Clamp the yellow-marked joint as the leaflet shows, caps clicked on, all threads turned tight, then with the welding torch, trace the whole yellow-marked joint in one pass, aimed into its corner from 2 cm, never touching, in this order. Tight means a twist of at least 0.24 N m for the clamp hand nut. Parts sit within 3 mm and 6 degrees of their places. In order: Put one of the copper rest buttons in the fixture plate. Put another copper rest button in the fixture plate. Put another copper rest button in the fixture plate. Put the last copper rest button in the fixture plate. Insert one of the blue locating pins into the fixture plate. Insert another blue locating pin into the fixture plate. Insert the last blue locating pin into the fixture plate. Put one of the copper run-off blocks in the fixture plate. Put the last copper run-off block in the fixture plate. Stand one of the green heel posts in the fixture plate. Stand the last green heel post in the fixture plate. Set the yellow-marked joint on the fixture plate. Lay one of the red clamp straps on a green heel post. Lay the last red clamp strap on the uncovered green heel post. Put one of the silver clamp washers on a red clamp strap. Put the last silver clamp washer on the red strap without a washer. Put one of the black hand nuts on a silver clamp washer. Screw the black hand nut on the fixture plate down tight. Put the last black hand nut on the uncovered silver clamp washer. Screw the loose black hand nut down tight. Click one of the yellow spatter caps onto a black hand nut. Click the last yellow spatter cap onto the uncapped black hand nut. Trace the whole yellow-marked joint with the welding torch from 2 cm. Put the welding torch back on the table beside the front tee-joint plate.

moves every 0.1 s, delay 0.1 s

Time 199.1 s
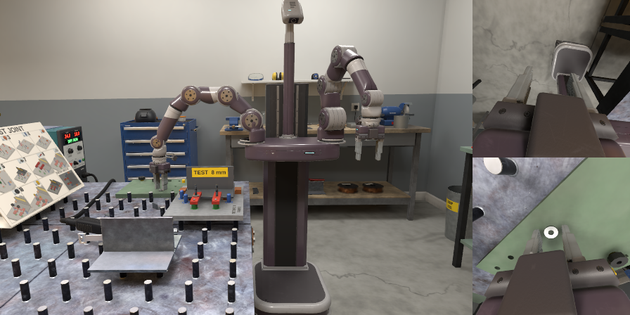C511 R408611630500600500415500552038e449498630 L628562559500600500400500507065e617460610

hold
hold
hold
R501500500
R501499500
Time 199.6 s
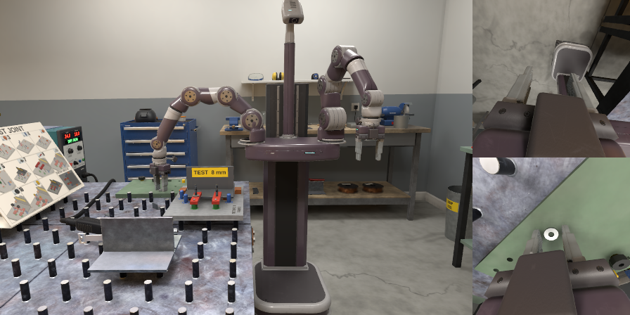C511 R408613630500600500415500552038e449499630 L628562559500600500400500507065e617460610

R501498500
hold
hold
R501499500500500501476
hold
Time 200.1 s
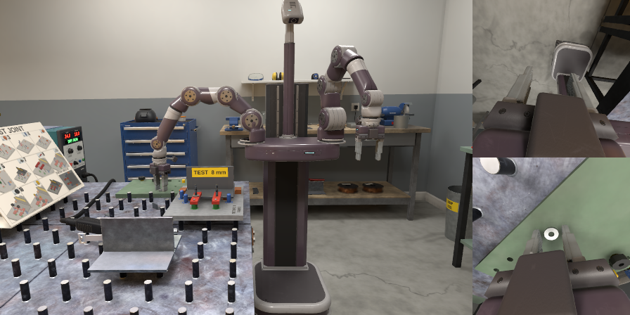C511 R408612630500600500415500552038e449499630 L628562559500600500400500507065e617460610

hold
hold
R500497500
R501491499
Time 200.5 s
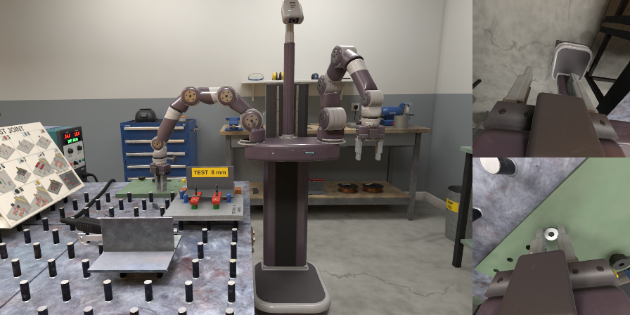C511 R408612630500600500415500552025e449499630 L628562559500600500400500507065e617460610

R503484497
R509478491
R515475483
R522472475500500499500
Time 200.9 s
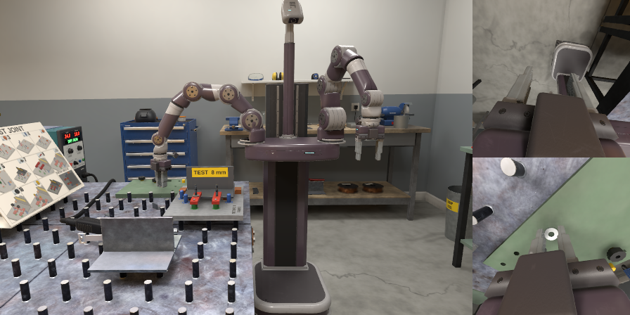C511 R410606628499600500415499552025e452494629 L628562559500600500400500507065e617460610

R526469469
R529466465
R530466464
R530466465
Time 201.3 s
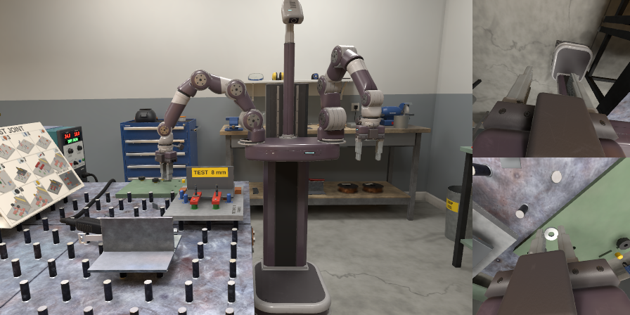C511 R420593615499600501415499552025e461482622 L628562559500600500400500507065e616460610

R529466465
R530465465
R530466465
R531467464
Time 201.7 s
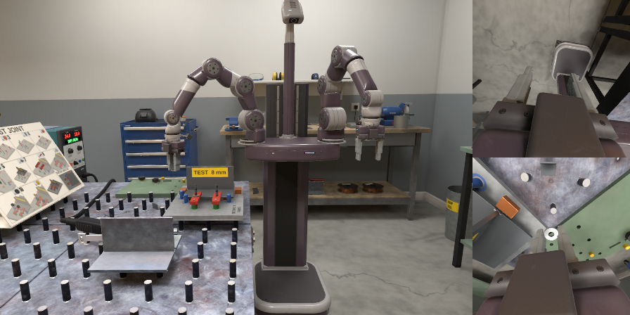C511 R432579600499600501415498552025e474470616 L628562559500600500400500507065e616460610

R532470463
R533478460
R535486458
R536494457
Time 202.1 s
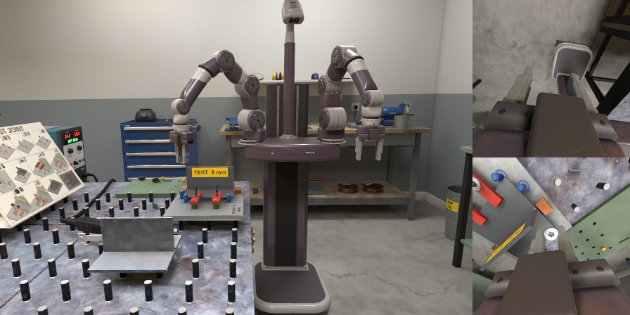C511 R444568585499600501415498552025e486463611 L628562559500600500400500507065e616460610

R537498456
R537504456
R536509457
R535513457
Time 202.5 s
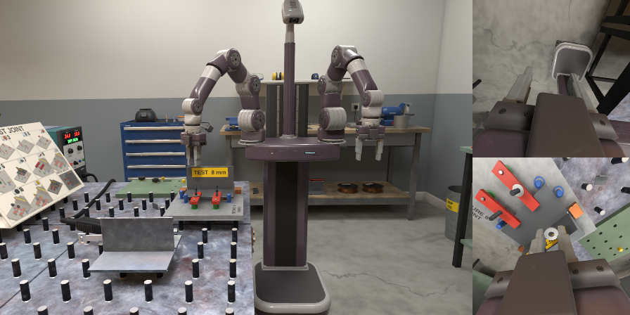C511 R459569567499600502415498552025e493462604 L628562559500600500400500507065e616460610

R535515458
R534516460498500499500
R531515463
R525512471
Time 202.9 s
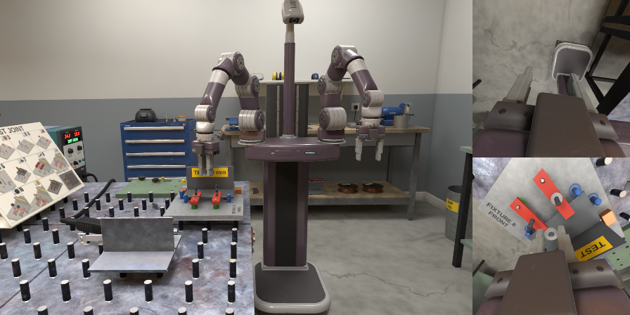C511 R473575550499600501415499552025e496467593 L628562559500600500400500507065e616460610

R518508480
R509504490
hold
hold
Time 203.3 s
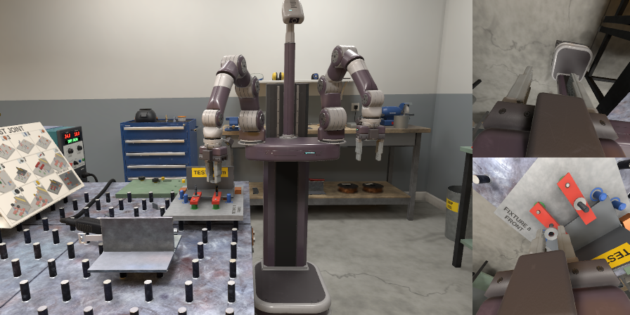C511 R479578543499600501415499552025e498470586 L628562559500600500400500507065e616460610

hold
R503500504
R505501506501500499500
R506502508
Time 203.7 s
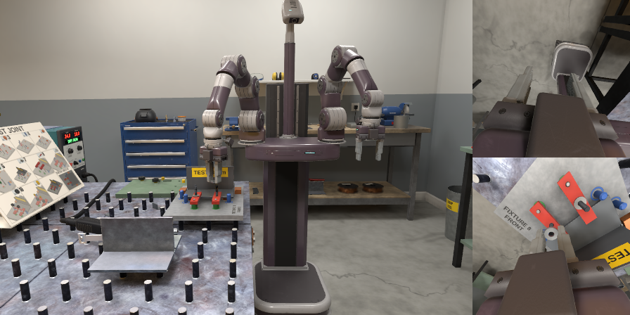C511 R479578543500600500415500552025e499470587 L628562559500600501400500507065e617460610

R506503508501500499500
R504503505
R502504502
R501505501
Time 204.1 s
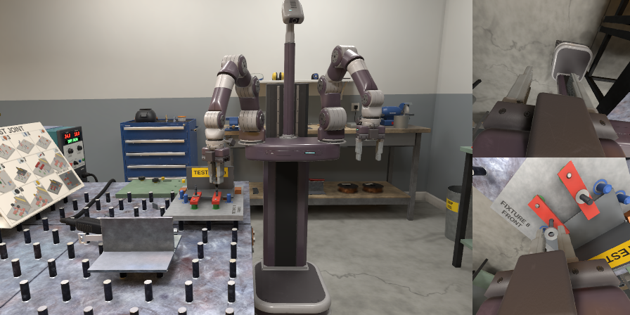C511 R481580545501600502415500552025e499470587 L628562559500600500400500507065e617460610

R500507501
R500510501
R500513501
R500514501
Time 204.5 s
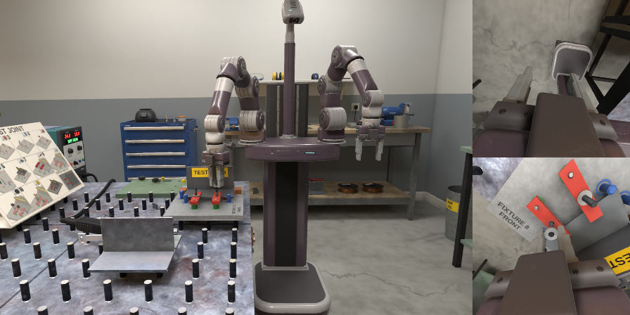C511 R481584545501600502415500552025e498472585 L628562559500600500400500507065e616460610

R500514501
R500514501
R501514502
R501511501
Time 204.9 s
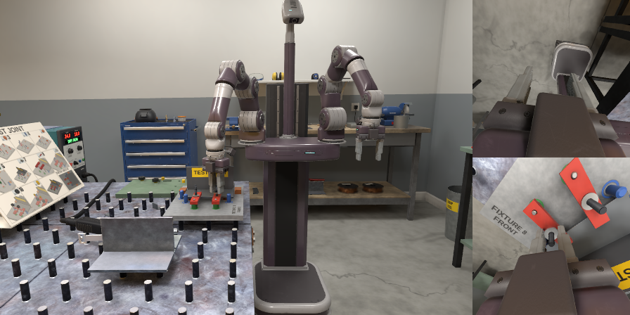C511 R481590546501600502415500552025e497476582 L628562559500600500400500507065e616460610

R500506501
R500502501
hold
hold
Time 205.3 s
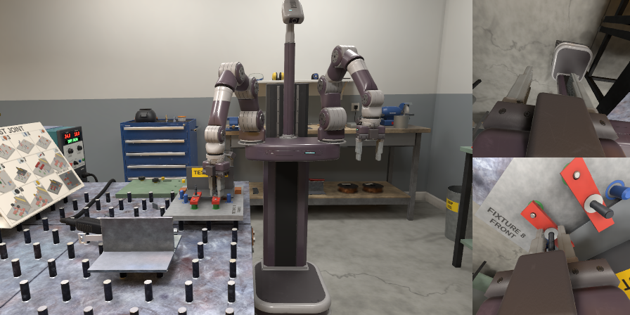C511 R481593546501600502415500552025e496478581 L628562559500600500400500507065e616460610

R500500501500500500513
hold
hold
hold
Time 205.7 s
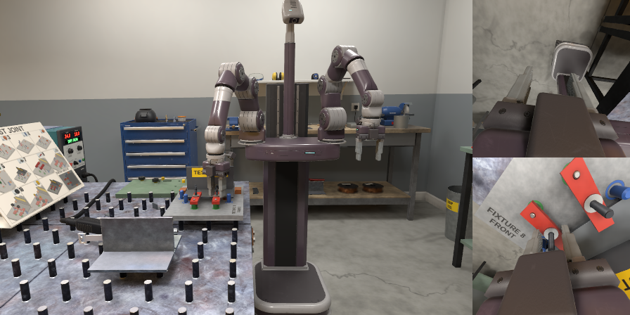C511 R481593546501600502415500552038e496478581 L628562559500600500400500507065e617460610

R501494501
R501485501
R500475501
R500468501
R498469504
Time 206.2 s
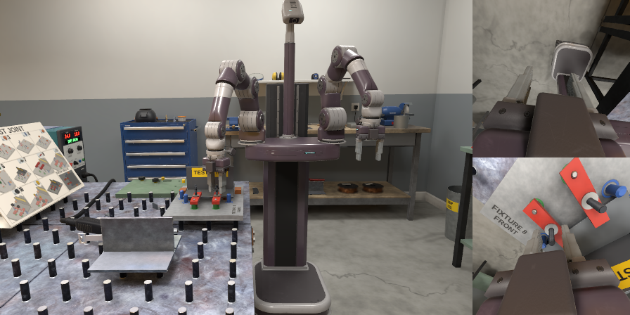C511 R481588546501600501415500552038e498474583 L628562559500600501400500507065e616460610

R495473507500499500500
R489479516501498500506
R481482526501497500500
R475483535500496500505
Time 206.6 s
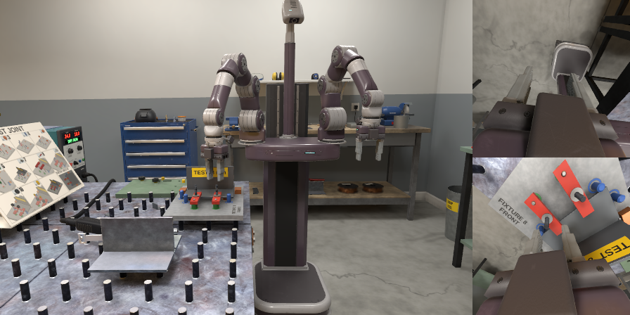C511 R479576549501600502414500551044e499468590 L628562559500600501400500507065e617460610

R471482541500495500500
R468483544500495501503
R466485545501494501500
R466490546501494501500
